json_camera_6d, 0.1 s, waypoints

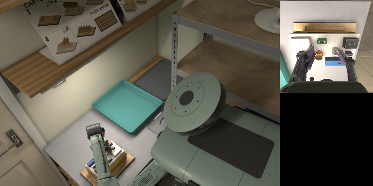R -202 355 1329, 7 69 72, -66 57 -49, 72. Base. Camera 1300, -9 -70 -71
{"arm": {"position": [-0.202, 0.355, 1.329], "rotation": [0.747, 0.441, -0.498, -0.661, 0.570, -0.488], "gripper": 0.072}, "base": [0.000, 0.000, 0.000]}

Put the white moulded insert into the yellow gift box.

{"arm": {"position": [-0.202, 0.355, 1.329], "rotation": [0.747, 0.441, -0.497, -0.662, 0.569, -0.488], "gripper": 0.062}, "base": [0.000, 0.000, 0.001]}
